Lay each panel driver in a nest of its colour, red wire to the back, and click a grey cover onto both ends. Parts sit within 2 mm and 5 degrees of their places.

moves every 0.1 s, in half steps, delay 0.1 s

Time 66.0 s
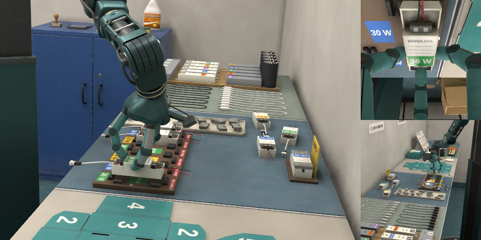C517 R484602512472596503443486419036t500470652i526515652m485509648e463523552

R501514502
R500514500
R502512499
R500510500
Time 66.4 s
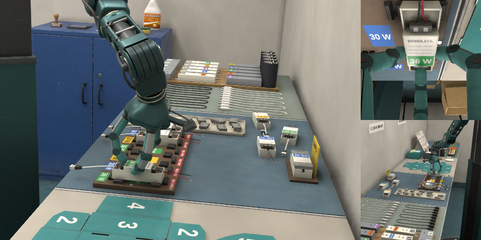C517 R484605512472596503442486419036t500469652i526515652m485509648e464521550

R498508501t500509498i490493496
Ri490493496
Ri490493496
Ri490493496
Rt500506498i493494497
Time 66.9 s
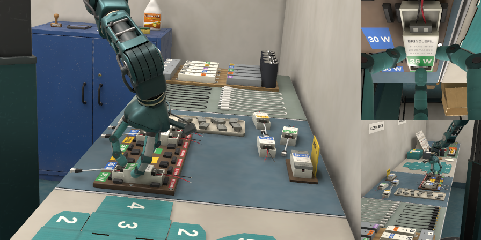C517 R484606512472596503442486419035t500470652i526515652m485509648e464520550

R499502498t500502499i497498499
Rt500499500i501500500
Rt500499500i501501500m499501500
Rt500498500i502501500m498501500
R500500500t500498500i502501500m497502500
R502496499t500495500i504503500m492504501
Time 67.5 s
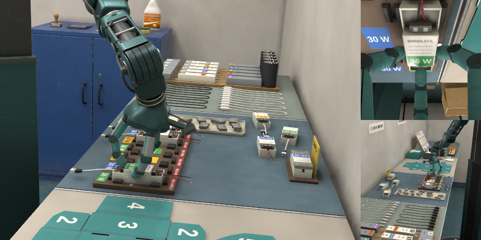C517 R484606512472596503442486419039t500468652i528516652m484509648e464520549

R502486499m489507503
R501476502502500499500t500498500i502501500m490506503
R501462504503506498500t500497500i503502500m489506503
R502452509505516494500m492505502
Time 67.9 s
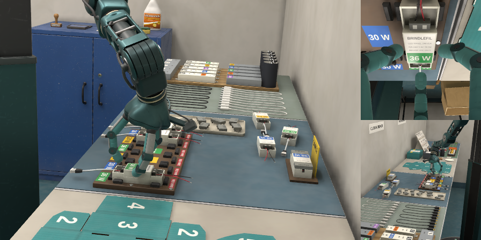C517 R484604511473596503442486419052t500463652i532518652m474515651e463521551

R510448523510532480500
R520452542514542466500
R532458561510534451500
R542462576503518442500
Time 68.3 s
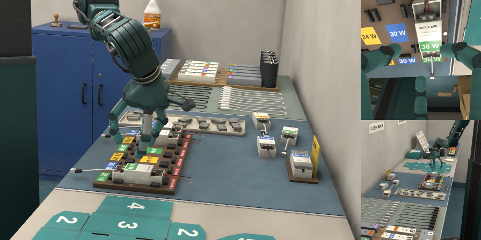C517 R487594516487598513427499431061t500461652i534520652m467519652e457528557

R549470589488490439500
R554478589473468442500
R558484587461452447500
R558488581456444453500
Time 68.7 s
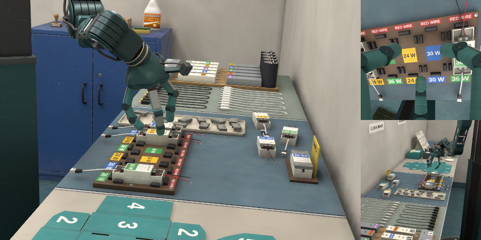C517 R497587532526596507434523428062t500461652i534520652m466519653e448539577

R556490575454438457500
R555490571454436460500
R556490568453434463500
R556490565453432466500
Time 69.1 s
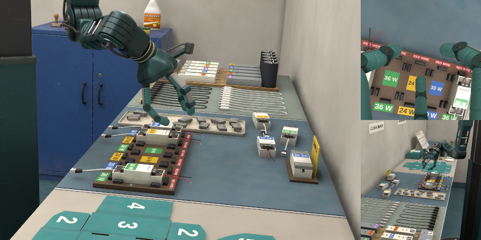C517 R510585547554584494476509403062t500461652i534520652m466519653e444542592

R556492563454428467500
R556492563455428469500
R558490561455426469500
R558488561455426469500
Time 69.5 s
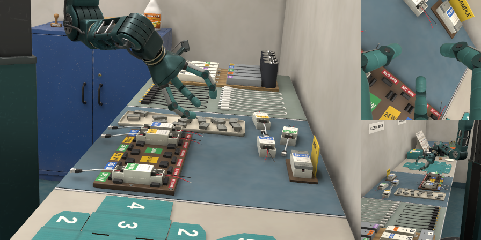C517 R523582562575566503528472408062t500461652i534520652m466519653e444543595

R558488561457426468500
R558488561458426469500
R558486561457426470500
R556486563457426470500
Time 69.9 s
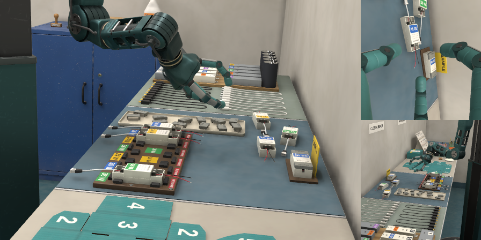C517 R536580575581553527558439446062t500461652i534520652m466519653e450542593

R556486565457424470500
R554486567458424469500
R553486568458424469500
R551486569457424470500
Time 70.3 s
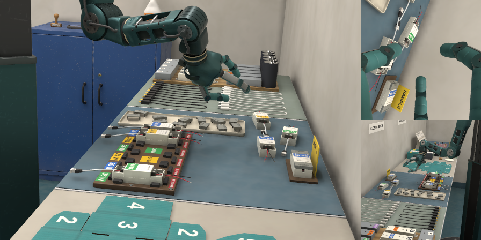C517 R547577589570549552557418500062t500461652i534520652m466519653e460540591

R548486572456424473500
R545488571456424473500
R544488572456424473500
R544490572456424473500
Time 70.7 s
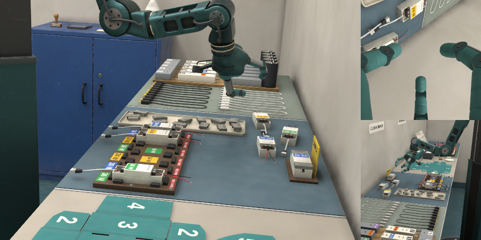C517 R555575602550555567532416545062t500461652i534520652m466519653e469537592

R541490575458424475500
R539492576456424476500
R536494576455426474500
R533496575453426476500
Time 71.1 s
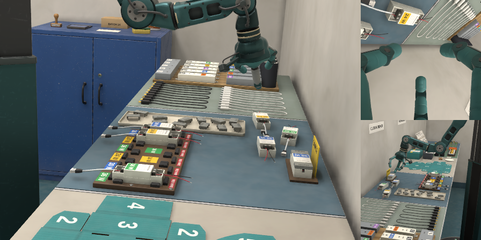C517 R564573619520572567478437575062t500461652i534520652m466519653e484530600

R529498574453426476500
R528498572454428477500
R523500563458438479500
R519500551464448483500
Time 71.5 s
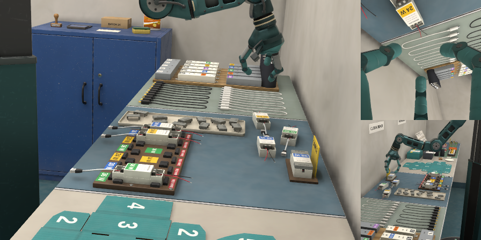C517 R569573632505587549437464569062t500461652i534520652m466519653e490526608

R514502537470460488500
R511502527477470493500
R504502515488484497500
hold
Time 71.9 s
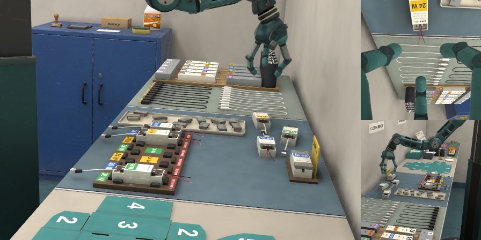C517 R572574640500596529416485552062t500461652i534520652m466519653e493522616

hold
hold
hold
R500502500
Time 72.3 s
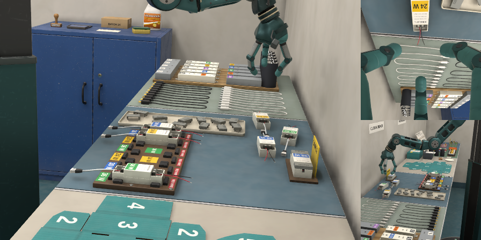C517 R572574641500596528414486550062t500461652i534520652m466519653e493522617

R500514500e500514500
R500530500e500530500
R500544500e500542500
R501554502e500544500
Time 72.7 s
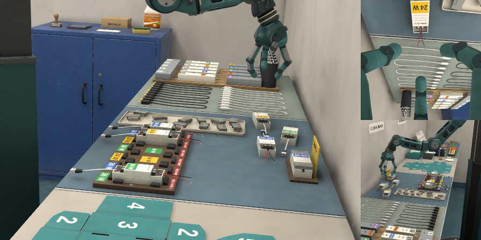C517 R572577641500596528414486550062t500461652i534520652m466519653e493524616

R500554500e500544500
R500546500e500544500
R500540500e500544500
R500542500e500544500
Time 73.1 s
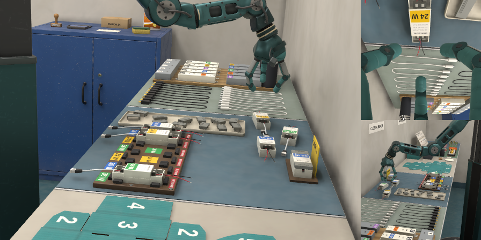C517 R572588641500596528415486550062t500461652i534520652m466519653e493533617

R500542500e500544500
R500544500e500544500
R500542500e500544500
R500540500e500544500
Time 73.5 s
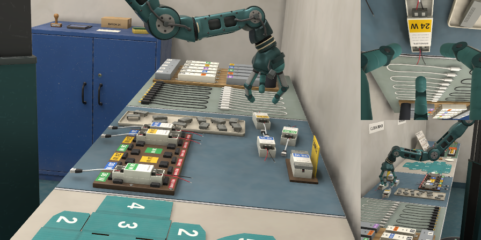C517 R572596641500596528415486550062t500461652i534520652m466519653e493542616

R500530500e500544500
R500516500e500528500
hold
hold
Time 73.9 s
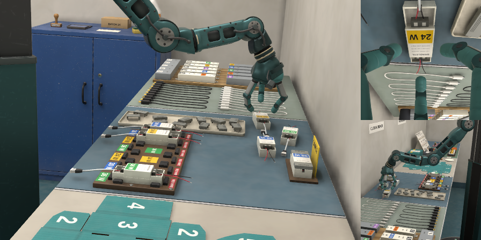C517 R572603641500596528415486550062t500461652i534520652m466519653e493551617

hold
hold
R501514502500498500500
R500526503
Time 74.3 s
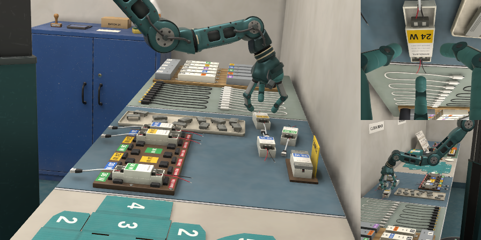C517 R572602641500596528414486550062t500461652i534520652m466519653e493550617

R500530503500498500500
R498524501t500503500i498499500m502499500
R500518500t500508500i493496500m507496500
R500512500t500503500i499499500m501499500
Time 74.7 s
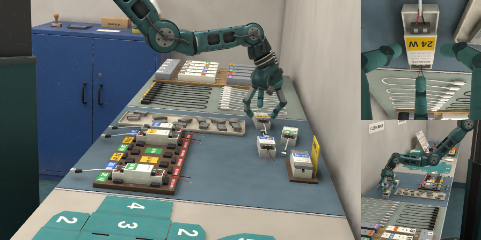C517 R572607641500596528414486549061t500461652i534520652m466519653e493550617

Rt500504499i494497499m506496498
Rt500502500i499499500m502499500
Rt500504500i496498500m504498500
Rt500504501i497498501
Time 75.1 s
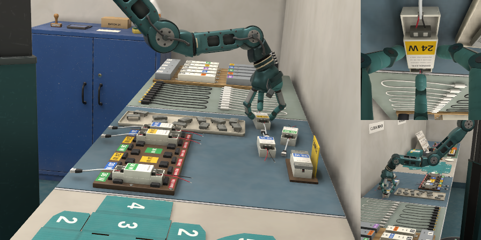C517 R572609641500596528414486549049t500467652i529517652m472516652e493550617

Rt500504500m503498500
Rt500502499i497498499m502499499
Rt500505498i493496497m506497498
Rt500508497i489494495m509495496
R500498500
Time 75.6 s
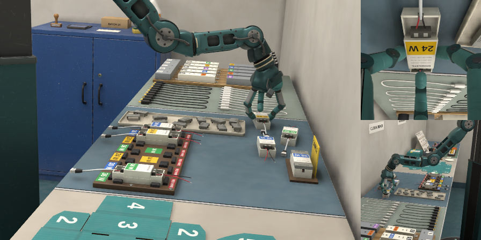C517 R572609641500596528414486549041t500469652i527515652m479512650e493550617

R499482498t500510497i489494496m507496498
R496466495499502498500
R486458483500508497500m502499500
R471458466500514497500
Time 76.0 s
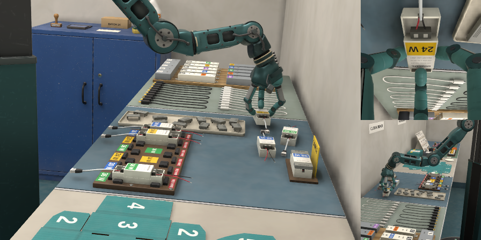C517 R572605640501596527414487550035t500470652i526515652m485509648e493551616

R453462443500524500500
R441468427500532503500
R431476414500538503500
R428482407501540502500
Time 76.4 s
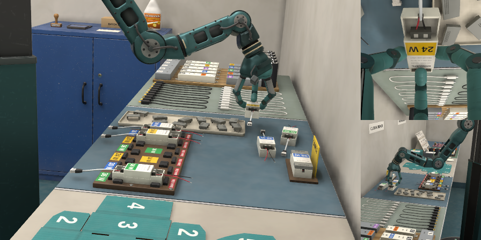C517 R562597628506596527425487565035t500470652i526515652m485509648e485558612

R425486404501542502500
R425490404502542503500
R425492404501544504500
R422494403500546503500
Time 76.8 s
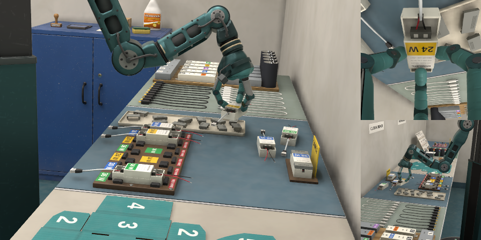C517 R547595609514596526447485583035t500470652i526515652m485509648e472565605

R422496403500546503500
R424500402501546502500
R424500402500548500500
R425502404498550501500
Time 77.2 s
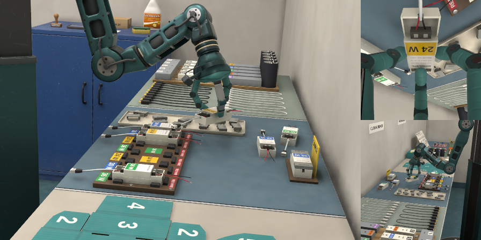C517 R532594590521596521476484596035t500470652i526515652m485509648e460569600

R424504405497550502500
R424506405498550501500
R424508405498552501500
R425508406498552501500
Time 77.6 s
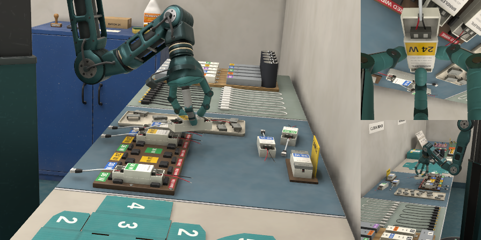C517 R514595568527596511516484598035t500470652i526515652m485509648e448571598

R426512408497550502500
R431516412496548501500
R440520423497542502500
R450520435497534502500
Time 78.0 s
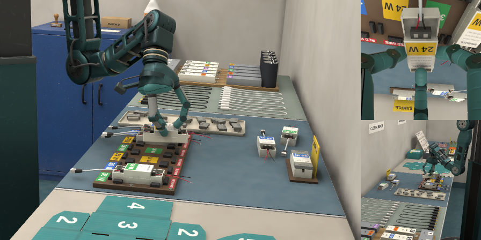C517 R501597552529596501544486589035t500470652i526515652m485509648e445571598

R464522454498524501500
R477524470501516502500
R489516486
hold
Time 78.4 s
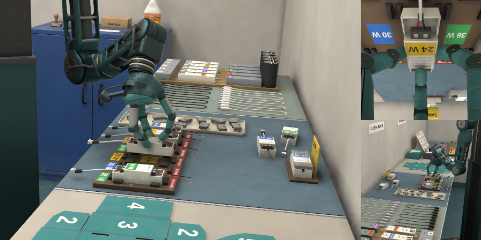C517 R494602543528596497557486581035t500470652i526515652m485509648e443572598

R500500500498500501500
hold
hold
R500504500499500498500
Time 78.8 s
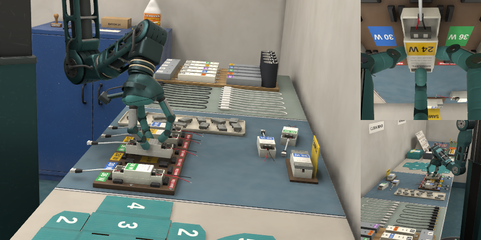C517 R494602543527596497558486581035t500470652i526515652m485509648e443572598

R500510500499502496500
R498514501499502496500
R500516500
R500514500
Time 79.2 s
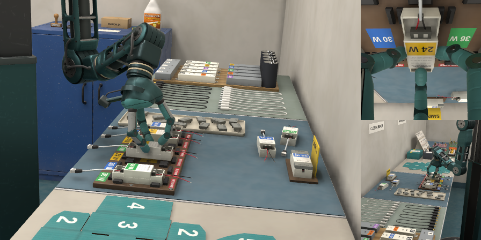C517 R494604543529596496558486580035t500470652i526515652m485509648e442572599

R500512500
hold
hold
hold
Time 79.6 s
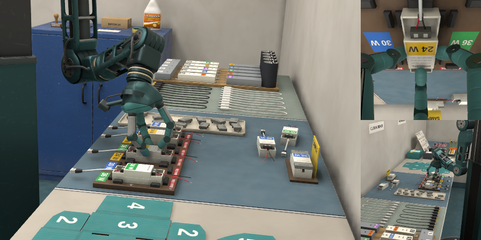C517 R494606543529595496558486580037t500469652i527516652m485509648e441572600

R500502500t500505499i495497499
Rt500499500i499500500
Ri501500500m499501500
Rt500498500i501501500m498501500
R500500500t500498500i502501500m497502501
R500496500t500497500i502501500m496502501
R500486500t500495500i505503500m488507503
R501478502t500498500i502501500
R516470511499492498500t500495500i505503500m487508503
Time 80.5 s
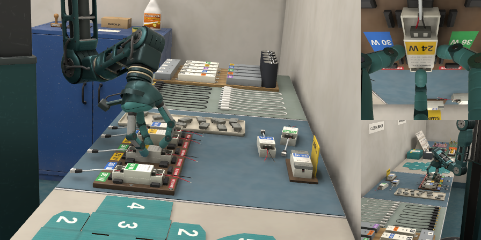C517 R494605543529596496558486580048t500464653i531518652m478513650e442572599

R536466523499482498500t500497500i503502500m491505502
R561470539500470497500
R582478553502462499500
R596486562503456500500m498501500
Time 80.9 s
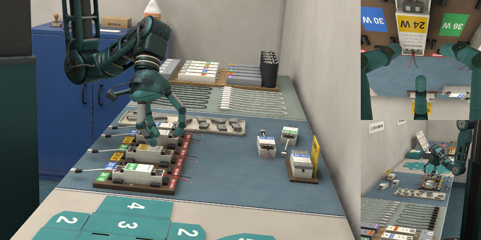C517 R501599547531595499549486586061t500461653i534520652m468519652e444571598

R604488569503452500500
R605492570502450499500
R605494570502452499500
R605496570502452499500
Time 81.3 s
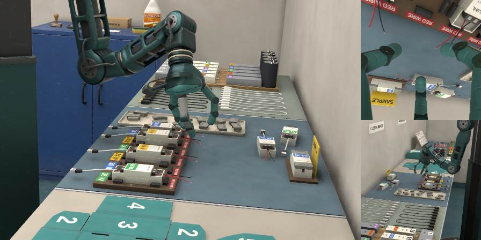C517 R521597561529595509518485597062t500461653i534520652m466520652e454570595

R606498572502452499500
R606500572500454500500
R606500572500454500500
R605502570500456500500
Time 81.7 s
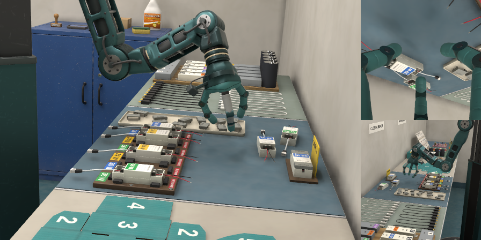C517 R543596575523595519485484598062t500461653i534520652m466520652e468566595

R604504569497456500500
R604506569497458500500
R603508567499458498500
R600510564499460498500
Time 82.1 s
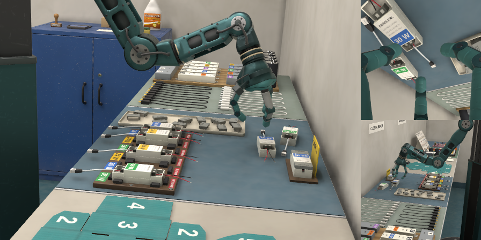C517 R567597592514596524453485587062t500461653i534520652m466520652e489556599

R592514560498464497500
R576516549499470496500
R558518536500478497500
R539518521500486500500
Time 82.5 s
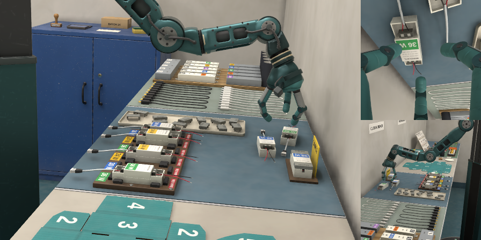C517 R582600602509596526434486574062t500461653i534520652m466520652e500546601

R523516513500492500500
R508510504500496500500
R503504500
hold
